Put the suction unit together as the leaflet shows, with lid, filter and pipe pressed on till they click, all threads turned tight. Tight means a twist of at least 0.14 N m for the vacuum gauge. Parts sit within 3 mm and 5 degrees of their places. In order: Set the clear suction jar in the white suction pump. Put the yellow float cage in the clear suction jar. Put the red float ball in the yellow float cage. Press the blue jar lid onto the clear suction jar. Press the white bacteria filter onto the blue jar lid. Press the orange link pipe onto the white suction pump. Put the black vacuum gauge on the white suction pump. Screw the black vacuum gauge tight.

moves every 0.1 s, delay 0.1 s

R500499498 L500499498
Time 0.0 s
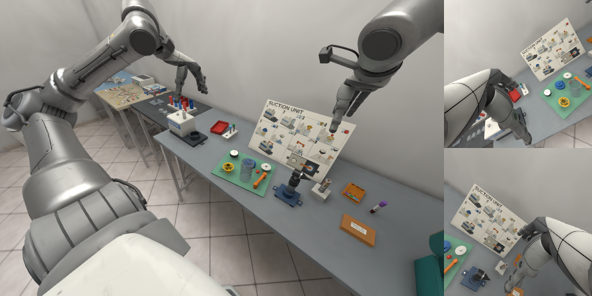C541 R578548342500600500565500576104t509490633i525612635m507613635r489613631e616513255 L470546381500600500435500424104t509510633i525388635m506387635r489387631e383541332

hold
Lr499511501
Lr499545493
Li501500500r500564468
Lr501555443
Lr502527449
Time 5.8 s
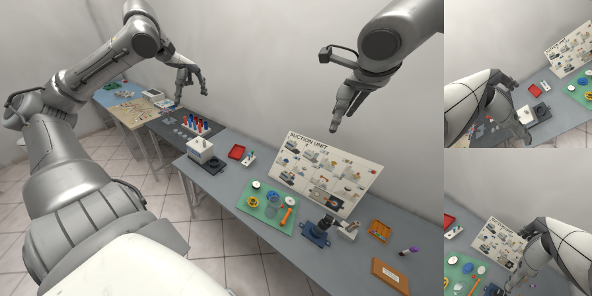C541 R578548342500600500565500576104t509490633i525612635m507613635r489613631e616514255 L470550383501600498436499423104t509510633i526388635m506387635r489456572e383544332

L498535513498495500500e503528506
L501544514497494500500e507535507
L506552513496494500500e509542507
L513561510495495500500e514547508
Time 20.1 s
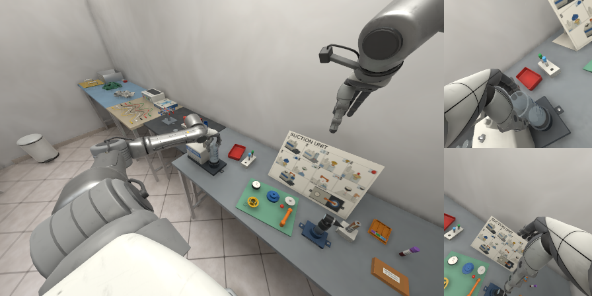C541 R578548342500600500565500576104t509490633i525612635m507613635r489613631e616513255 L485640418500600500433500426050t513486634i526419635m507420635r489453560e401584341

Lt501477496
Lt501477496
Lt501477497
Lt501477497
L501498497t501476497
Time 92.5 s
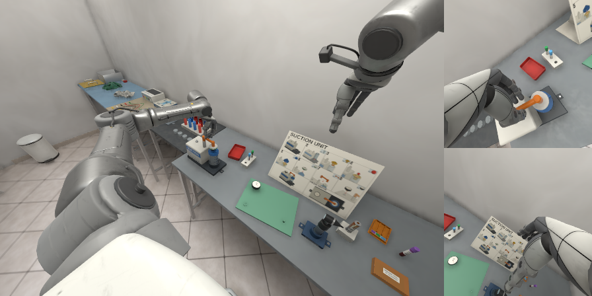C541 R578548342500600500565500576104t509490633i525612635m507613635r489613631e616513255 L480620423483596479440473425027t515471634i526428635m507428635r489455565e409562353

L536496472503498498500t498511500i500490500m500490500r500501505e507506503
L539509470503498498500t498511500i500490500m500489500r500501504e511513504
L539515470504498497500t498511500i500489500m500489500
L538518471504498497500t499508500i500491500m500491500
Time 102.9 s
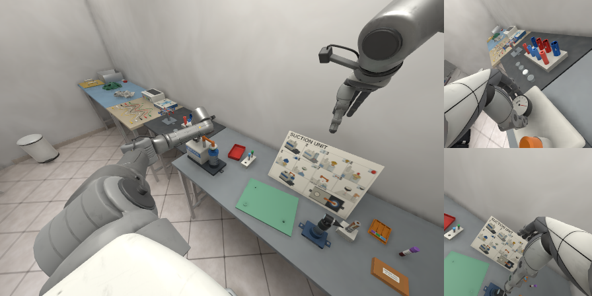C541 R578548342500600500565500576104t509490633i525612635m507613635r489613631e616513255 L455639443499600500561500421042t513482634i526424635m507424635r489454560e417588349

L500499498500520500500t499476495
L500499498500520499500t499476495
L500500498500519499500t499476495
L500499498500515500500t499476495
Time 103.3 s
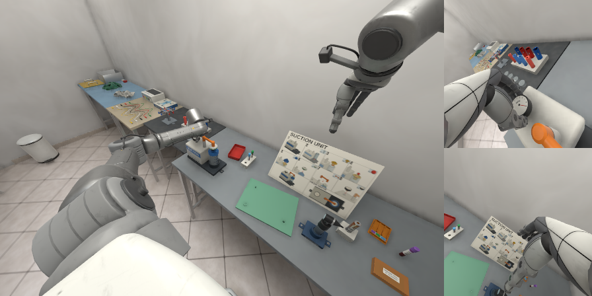C541 R578548342500600500565500576104t509490633i525612635m507613635r489613631e616513255 L455639443500600500536500407042t513482634i526424635m507424635r489454560e409585346

L500499498500508500500t499476495
Lt499476495
Lt499476495
Lt499476495
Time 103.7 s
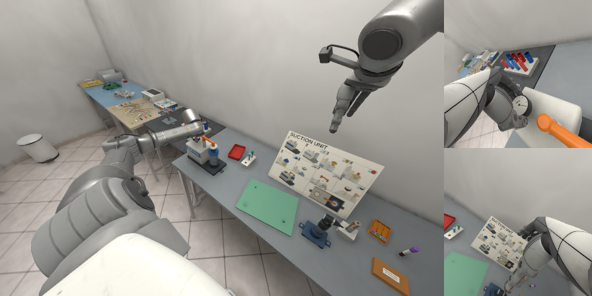C541 R578548342500600500565500576104t509490633i525612635m507613635r489613631e616513255 L455638443500600500526500403044t513483634i526423636m507423635r489454560e408584346

Lt499486498i499507498m500506498
Lt500499500i500501500m500501500
L499498498t500501500i500499500m500499500
hold
L500497498t500501500i500499500m500499500
Lm500499500
L500492499t499504500i500496500m500496500
L500482500t499506500i500490500m500490500r500502505
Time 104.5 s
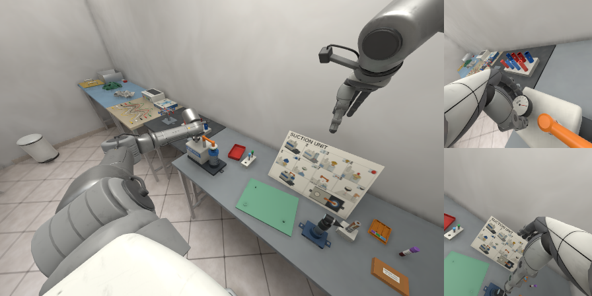C541 R578548342500600500565500576104t509490633i525612635m507613635r489613631e616513255 L455637443500600500526500403048t513485634i526421636m507421636r489454560e408583346

L499480505t499508500i500488500m500487500
L498489512i499490500r500501506
L498497514t500502500r500501506
L499500508t500499500r500501506
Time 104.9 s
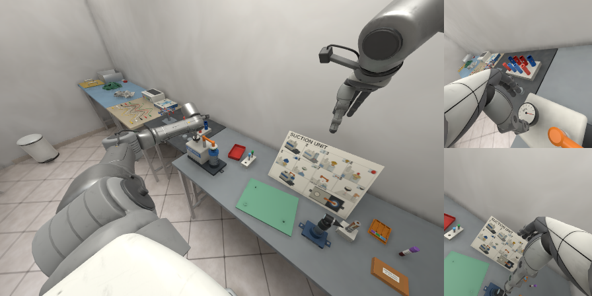C541 R578548342500600500565500576104t509490633i525612635m507613635r489613631e616513255 L454633448500600500526500403068t512492634i525408636m507409635r489456567e410581348

hold
L499498498
L499498498
hold
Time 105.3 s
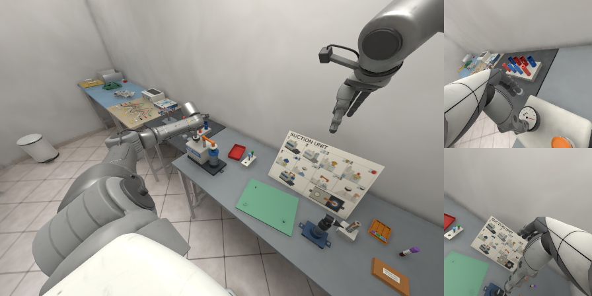C541 R578548342500600500565500576104t509490633i525612635m507613635r489613631e616513255 L454633449500600500526500403067t512491634i525408636m507408635r489457571e411581348

hold
hold
L500503498
L499507498
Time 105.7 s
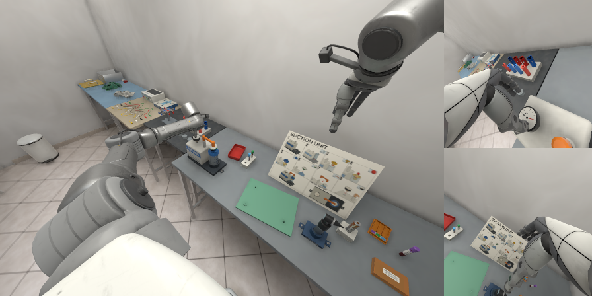C541 R578548342500600500565500576104t509490633i525612635m507613635r489613631e616513255 L454634449500600500526500403067t512491634i525408636m507408635r489457571e411582348

L494505497
L488503496t500499500
L484503501e496497499
L484503506
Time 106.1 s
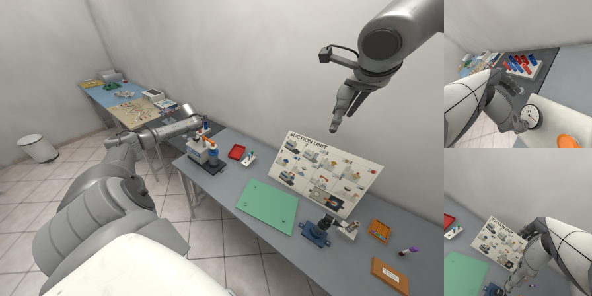C541 R578548342500600500565500576104t509490633i525612635m507613635r489613631e615513255 L450634450500600500526500403066t512490634i525408636m507408635r489457571e409581348

L489503511
L494503515
L501503515
L508503513t501496500
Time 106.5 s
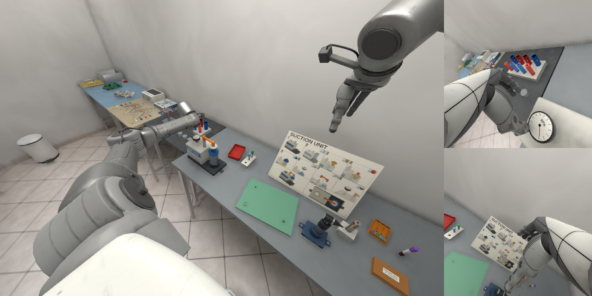C541 R578548342500600500565500576104t509490633i525612635m507613635r489613631e616513255 L448635456500600499526499403070t511494634i525408636m507408635r489457571e414580351

L514502510
L517502506501500500500t501495500
L518503500
L518502495
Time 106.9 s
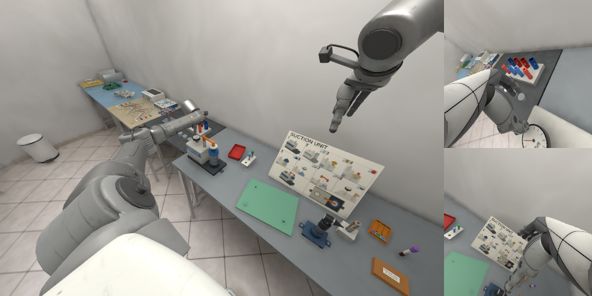C541 R578548342500600500565500576104t509490633i525612635m507613635r489613631e616513255 L454635459500600499525499403066t512490633i525408636m507408635r489457571e421581354

L515502489t500497501
L512502484
L506503481
L501503481
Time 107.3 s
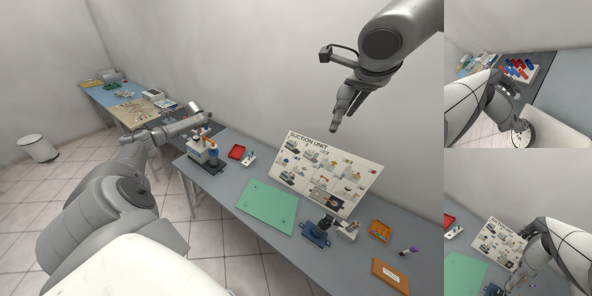C541 R578548342500600500565500576104t509490633i525612635m507613635r489613631e616513255 L459634454500600499525499403062t513486634i525408636m507408635r489457571e418583352

L495504482t500503500
L489504484t499504500
L484504489t499505500e486497493
L482504494t499505500
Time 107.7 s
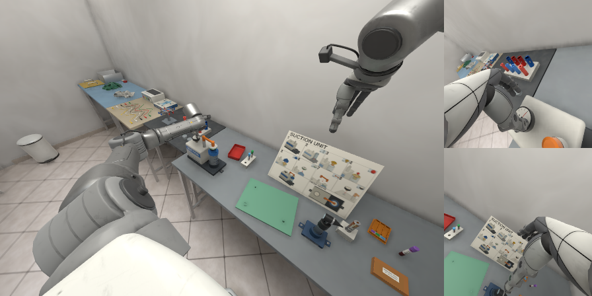C541 R578548342500600500565500576104t509490633i525612635m507613635r489613631e615513255 L455635448500600499526499403064t512488634i525408636m507408635r489457571e411582349

L481503500
L483503505
L487503510t500503500
L492503513
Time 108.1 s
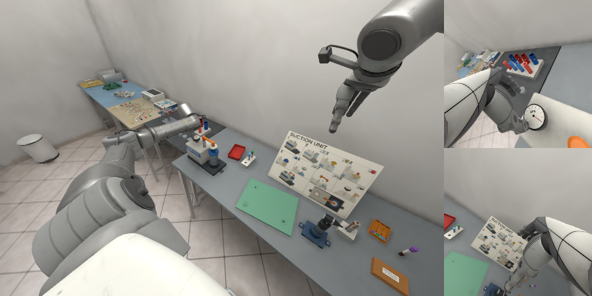C541 R578548342500600500565500576104t509490633i525612635m507613635r489613631e616514255 L448635451501600499526499403068t512492634i525408636m507408635r489457571e410580349

L498503515
L504500515t501497500
L512499513t501493500
L518499509t501493500
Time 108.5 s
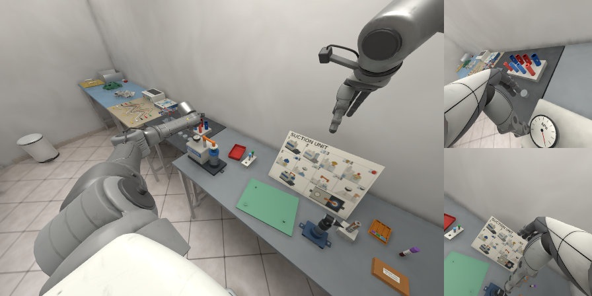C541 R578548342500600500565500576104t509490633i525612635m507613635r489613631e617514255 L449636458500600499525499403068t512492634i525408636m507408635r489457571e418581352

L522500503
L520500497t500501500
L517500491t499503500
L513499486t499505500
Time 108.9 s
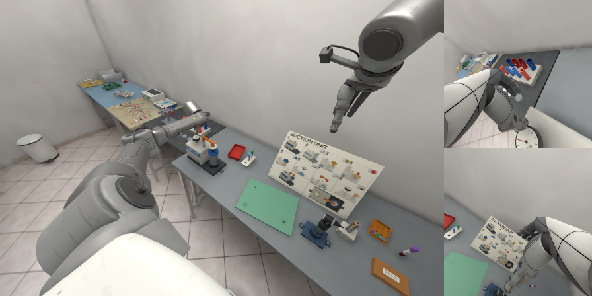C541 R578549342500600500565500576104t509490633i525612635m507613635r489613631e615513254 L456636458500600499525499403059t513483633i525408636m507408635r489457571e421583353

L507500482t499509501
L502500479t498514501
L496500478t497519501
L489501479t496527501e484498493
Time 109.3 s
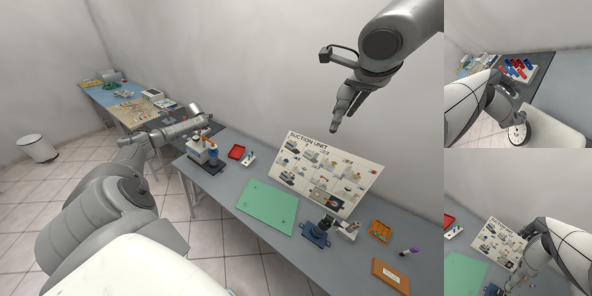C541 R578549342500600500565500576104t509490633i525612635m507613635r489613631e615513254 L459635451501600501526500403045t516469632i525408636m507408635r489457571e416584349

L482501481t494534501
L479504487t496527499
L481503497t499510499
L484500505t501493500
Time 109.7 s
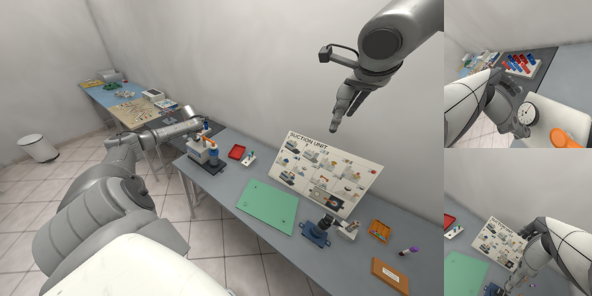C541 R578548342500600500565500576104t509490633i525612635m507613635r489613631e616513255 L452636448500600500526500403080t510504633i525408636m507408635r489457571e410582348

L489499509t502487501
L492497511
L496497513t501492501
L500498515t501491501
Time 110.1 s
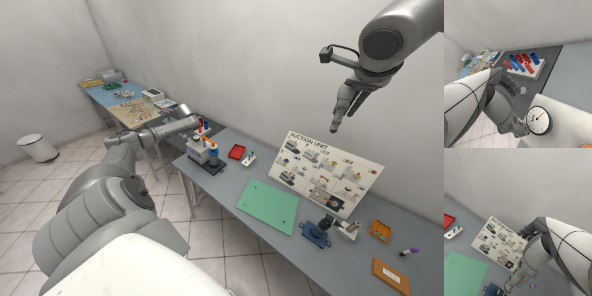C541 R578548342500600500565500576104t509490633i525612635m507613635r489613631e616513255 L447636453500600499525499403072t511496634i525408636m507408635r489457571e411581349

L507500515t501491500
L514500513t501491500
L519500507
L520499501
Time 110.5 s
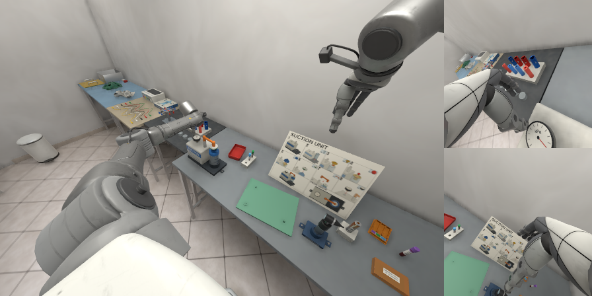C541 R579548342500600500565500576104t509490633i525612635m507613635r489613631e616513254 L452636459500600499525499403061t513486634i525408636m507408635r489457571e420582352

L518498494t500501500
L514498489t500503500
L510499484t499506500
L506499481t498511500
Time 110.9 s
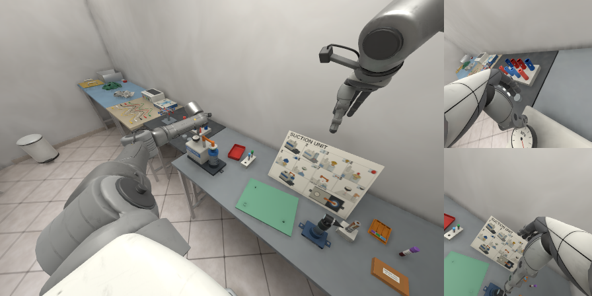C541 R578548342500600500565500576104t509490633i525612635m507613635r489613631e616513254 L458636456500600500526500403053t514477633i525408636m507408635r489457571e420583352

L500500479t497516500
L494500479t496523501e485498493
L486501480t495529501
L481503484t495528500
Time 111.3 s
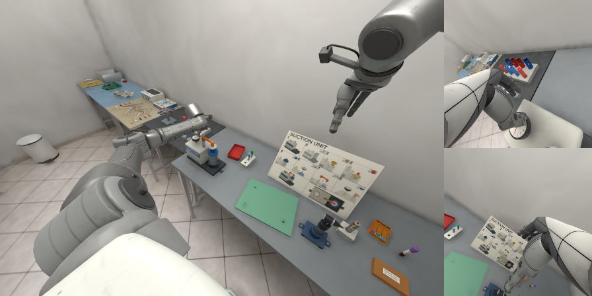C541 R578548342500600500565500576104t509490633i525612635m507613635r489613631e615513255 L456635449500600500526500403064t512488634i525408636m507408635r489457571e412582349

L481504493t497517499
L482501501t500499500
L486499506t502490501
L489498509t502488501
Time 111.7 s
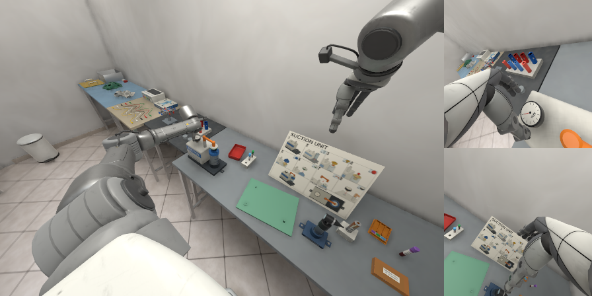C541 R578548342500600500565500576104t509490633i525612635m507613635r489613631e616513255 L450637449500600499526499403074t511499633i525408636m507408635r489457571e409581347

L494497512t501491501
L498496513t501491501
L501493509501496500500t501491501
L504488502501491500500t502490500
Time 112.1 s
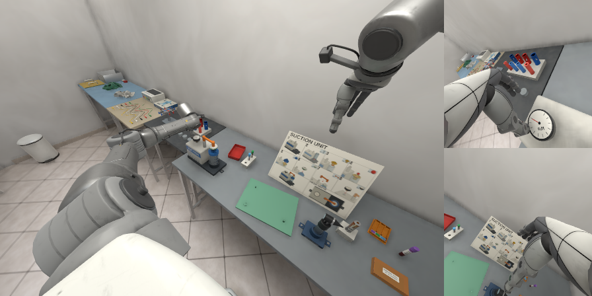C541 R578548342500600500565500576104t509490633i525612635m507613635r489613631e616514255 L447636454500600499527499404069t511493634i525408636m507408635r489457571e413581350

L511488489501486500500
L516493477501483500500t500499500
L516498472500482500500t500503500
L514499474499483500500t499504500
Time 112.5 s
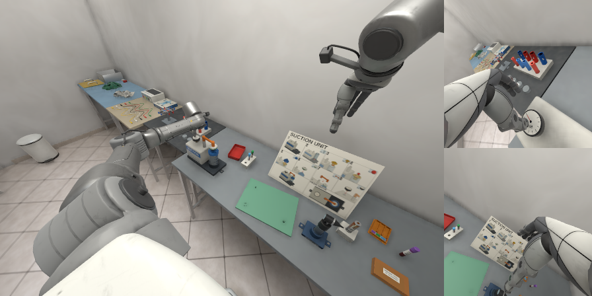C541 R578548342500600500565500576104t509490633i525612635m507613635r489613631e616513255 L452633447500600500549500413063t512487634i525408636m507408635r489457571e414584349

L509500483500489501500
L504500492500496501500
hold
hold
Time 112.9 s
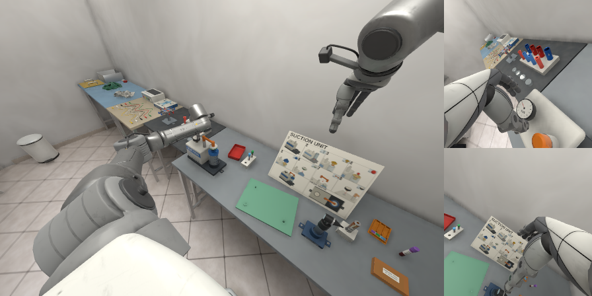C541 R578548342500600500565500576104t509490633i525612635m507613635r489613631e616513255 L455633443500600500557500418066t512490634i525408636m507408635r489457571e416586349

hold
L499498505
L498498511500501500500
L499499509500507500500e504494505
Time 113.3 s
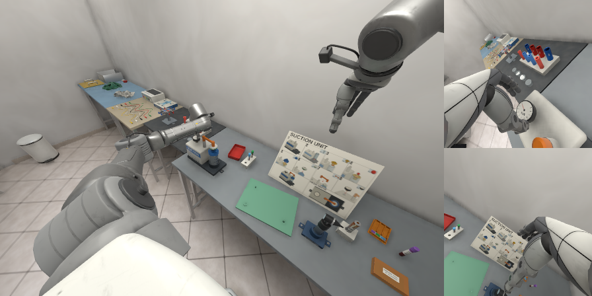C541 R578548342500600500565500576104t509490633i525612635m507613635r489613631e616513255 L455633446500600500556500417066t512490634i525408636m507408635r489457571e418585350

L499499504500513500500
L498498501500515500500
L498498500501515499500
L500498501501515499500
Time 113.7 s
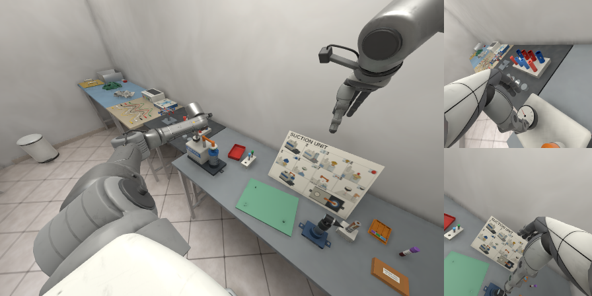C541 R578548342500600500565500576104t509490633i525612635m507613635r489613631e616513255 L454633448500600500538500407066t512490634i525408636m507408635r489457571e413582349

L500499501500514500500
L499499501500509500500
L500500500
hold
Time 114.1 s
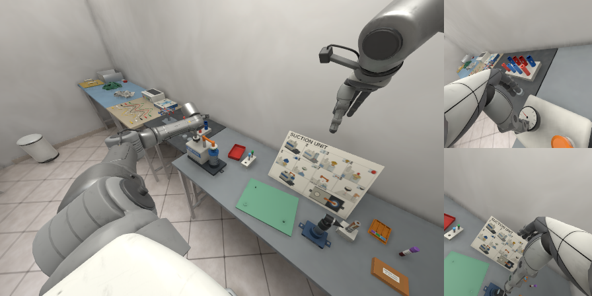C541 R578548342500600500565500576104t509490633i525612635m507613635r489613631e616513255 L454634449500600500525500403066t512490634i525408636m507408635r489457571e411581348

hold
hold
L500503498
L499507498
L494505497
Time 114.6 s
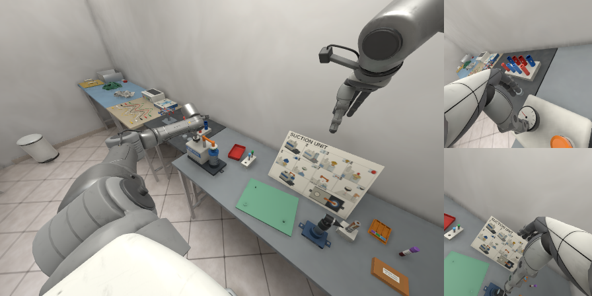C541 R578548342500600500565500576104t509490633i525612635m507613635r489613631e616513255 L454635449500600500525500403066t512490634i525408636m507408635r489457571e411582348

L489503496
L485503499
L485503503t500501500
L488503508
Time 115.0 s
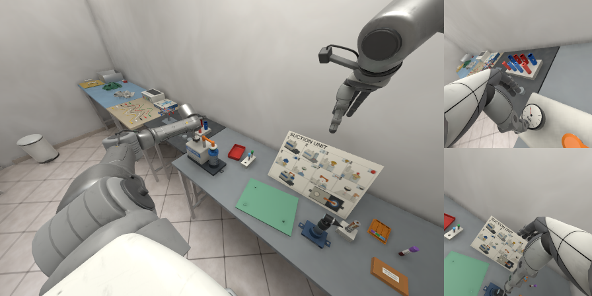C541 R578548342500600500565500576104t509490633i525612635m507613635r489613631e615513255 L449635450500600499525499403065t512489634i525408636m507408635r489457571e409581348

L492503512t500502500
L497503513
L502503513
L508502512
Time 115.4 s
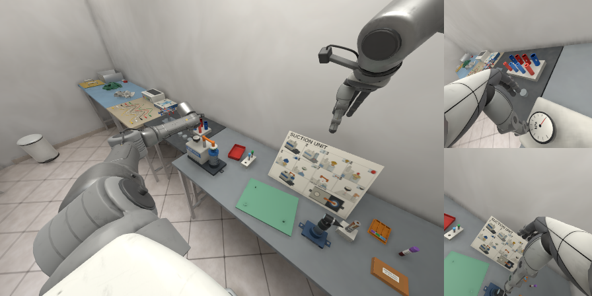C541 R578548342500600500565500576104t509490633i525612635m507613635r489613631e616514255 L448636456500600499525499403072t511497633i525408636m507408635r489457571e414581351

L512502510t501493501
L515502506t501492501
L517502501t502490501
L516502496t502490501
